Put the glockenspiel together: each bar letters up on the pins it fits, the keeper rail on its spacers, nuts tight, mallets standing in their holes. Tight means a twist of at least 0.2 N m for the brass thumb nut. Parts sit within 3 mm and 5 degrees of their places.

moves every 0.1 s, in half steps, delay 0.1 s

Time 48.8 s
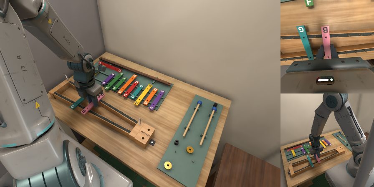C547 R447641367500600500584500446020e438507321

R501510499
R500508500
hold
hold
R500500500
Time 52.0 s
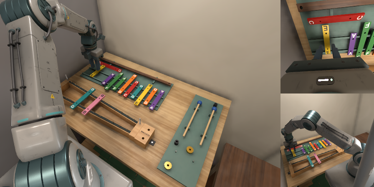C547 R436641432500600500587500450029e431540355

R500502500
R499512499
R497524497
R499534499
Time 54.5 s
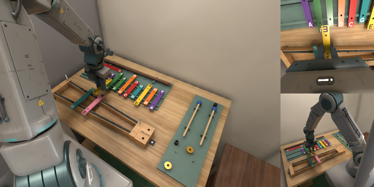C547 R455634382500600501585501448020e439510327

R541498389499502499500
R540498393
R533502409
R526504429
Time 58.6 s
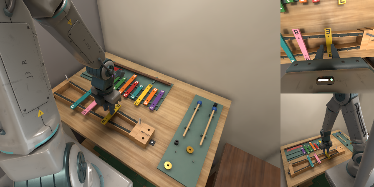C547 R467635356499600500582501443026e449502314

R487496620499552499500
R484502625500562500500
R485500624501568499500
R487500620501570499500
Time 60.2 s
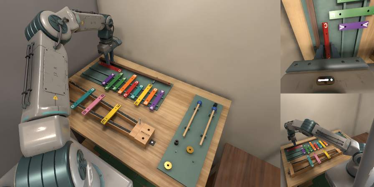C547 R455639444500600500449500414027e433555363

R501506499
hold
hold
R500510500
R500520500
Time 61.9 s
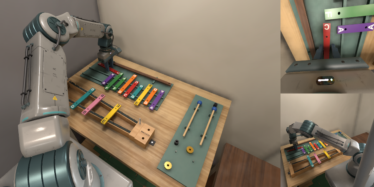C547 R453648441500600500450500413030e430556363

R508502510
R505500507
hold
hold
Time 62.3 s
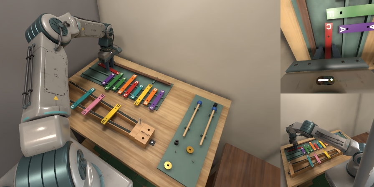C547 R454648442500600500450500413030e432557364

hold
R497504500501512499500
R493508499501522499483
R493508499500516500500
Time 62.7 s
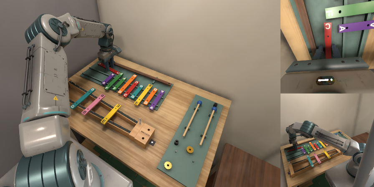C547 R454649442500600501445501416029e431557364

hold
hold
R501502499
R501490499
R501474499
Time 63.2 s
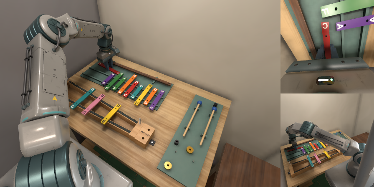C547 R453649442500600500441500419020e430558364

R503444500e495478490
R497422497
R478414480500492500500
R458422460499480499500
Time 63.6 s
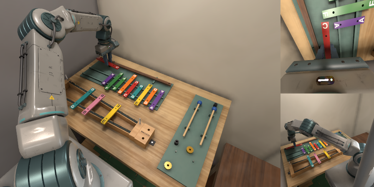C547 R452636442500600501442501419020e429553362

R442450445499460499500
R433482437499442501500
R434498438499434501500
R442500442500432500500
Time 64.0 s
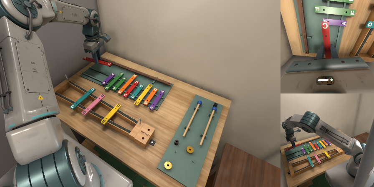C547 R440628430500600500472500404020e423538351

R446500446500432500500
R448498450497432500500
R448498450497432500500e488468465
R448500450499432501500e490470464
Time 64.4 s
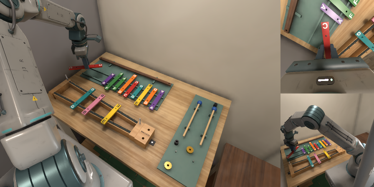C547 R429628418500600500522500402020e420529342

R445500448500432500500
R445498445500434500500
R439498440499434501500
R434502436499438501500
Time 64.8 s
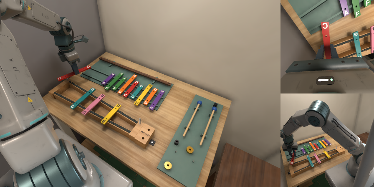C547 R417628407500600500566500425020e418522334

R440514444500456500500
R452526454500478500500
R475530474499492501500
R492526490
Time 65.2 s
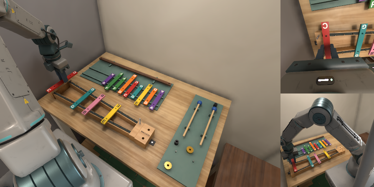C547 R405632396500600500584500446020e416518328

R500518500500500500500
R500510500
R500504500
R501502501
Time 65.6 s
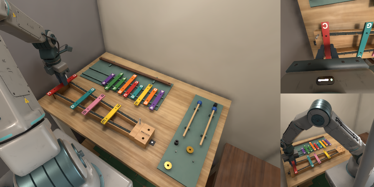C547 R405635395500600500585500447020e415520329

hold
R500500500
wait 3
R500502497
R498504496
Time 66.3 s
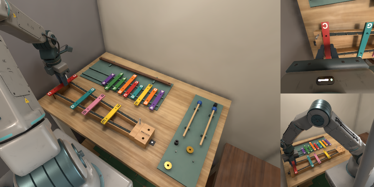C547 R405636395500600500585500447020e415520329

R497508497
R499510499
R501512499
R503510500
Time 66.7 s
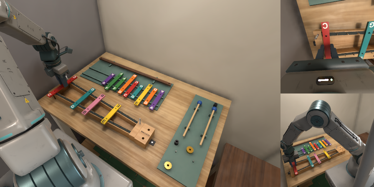C547 R404638395500600500585500447020e414521330

R500510500
R500510500
hold
hold
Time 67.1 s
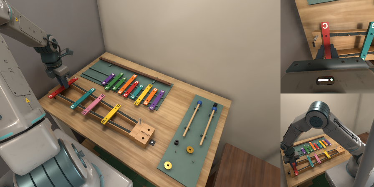C547 R404640395500600500585500447020e414522331

hold
R500500500500500500510
R500500500500500500504
hold
hold
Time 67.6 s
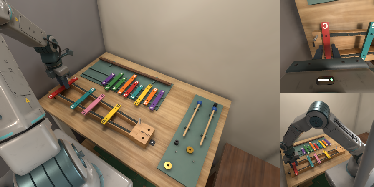C547 R404640395500600500585500447024e414522331

R500496500
R501484499
R513474501
R541470505
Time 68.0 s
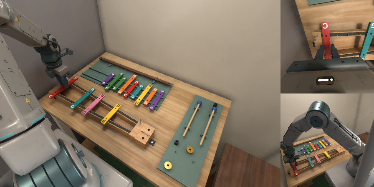C547 R404639395500600500585500447024e414521330

R571476510499498501503
R598486513
R613496515
R618500515500498500500e546496520
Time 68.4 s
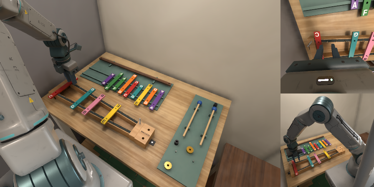C547 R418634397499600500585500448027e422518331

R618500515
R618500515
R620500516500498500500
R620500516
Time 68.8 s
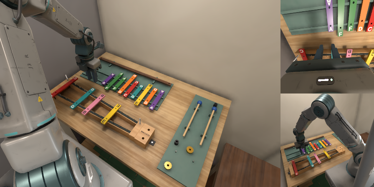C547 R444634400499600500586501448027e433517335

R618500515
R614500514501498499500
R603506511
R580518510
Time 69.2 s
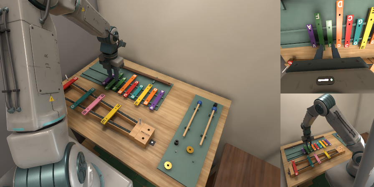C547 R469634404500600500586500450027e446519341

R554528508
R526528504
R507524501
R500512500
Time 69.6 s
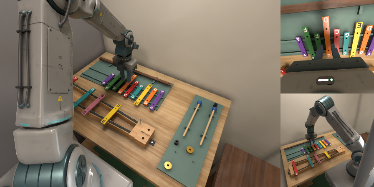C547 R482639406500600500587500450027e453523345

R500506500
hold
R499500499
hold
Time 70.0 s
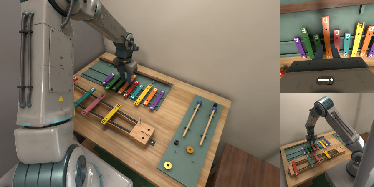C547 R482641406500600500587500450027e453524346

hold
R500510500
R503522500
R503534500497500500500
R500538500
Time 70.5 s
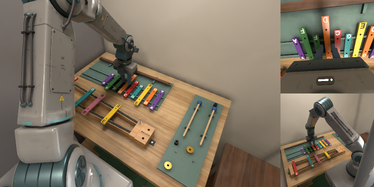C547 R482644406500600500587500450027e453525347

R500528500500500500500
R500512500501500501486
R501502499
Re492502500
